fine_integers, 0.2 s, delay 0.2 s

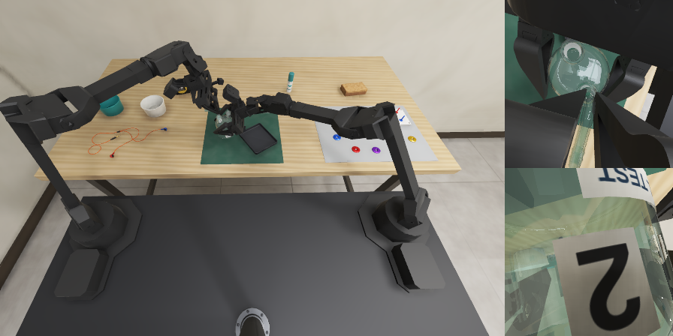R 400 123 958, -2 89 -46, -100 -2 1, 61. L 390 110 1035, -1 -28 -96, -100 -7 3, 7. Camera -137 -1 1493, 54 -1 -84, -2 -100 0
40037,12267,95794,-15705,15373,9644,6114,39016,10975,103467,21343,-19836,2696,702

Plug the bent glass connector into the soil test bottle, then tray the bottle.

40039,12267,95794,-15730,15345,9639,5629,39063,10903,103349,21357,-19816,2731,2592
